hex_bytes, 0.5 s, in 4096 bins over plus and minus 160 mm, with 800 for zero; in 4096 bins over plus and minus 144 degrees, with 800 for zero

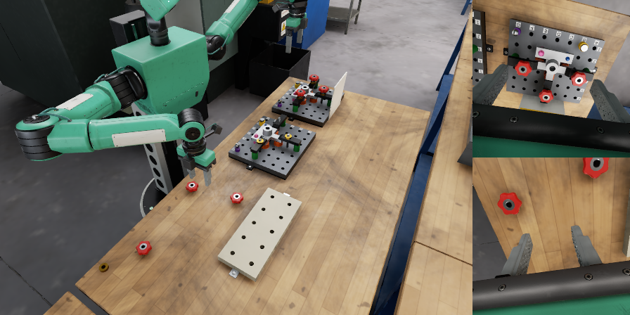R -142 692 664, 0 100 0, 84 0 -55, 53. L 231 538 1306, -1 100 0, 51 1 86, 110. Base. Camera 824, -3 67 74, 100 4 0

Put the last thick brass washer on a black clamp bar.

24562E8057FF8027FE8578047F87FC800800800000800800800
